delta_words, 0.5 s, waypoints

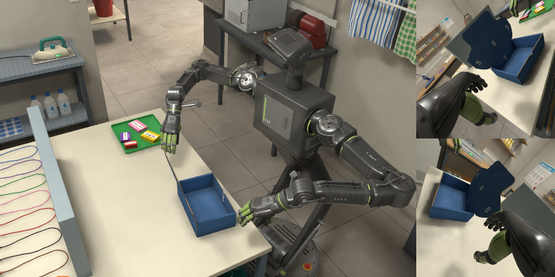R -147 1022 1320, -2 99 -16, -16 -16 -97, 66, tips 15 6 124, 21 87 126, 4 87 125, -12 88 121, -27 89 109. L 159 1021 901, -17 99 4, 97 17 -15, 66, tips 15 -6 124, 21 -88 126, 4 -87 125, -13 -88 122, -27 -89 109. Base. Camera 1180, 0 60 80, 100 0 0

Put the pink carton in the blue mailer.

R right 1 up 1 away 2 tipaway 0 close 1t500500500i500499500m500500500r500500500l500500500 L right 1 up 1 away 2 tipaway 0 open 1t500501500i500500500m500500500r500500500 B458426564
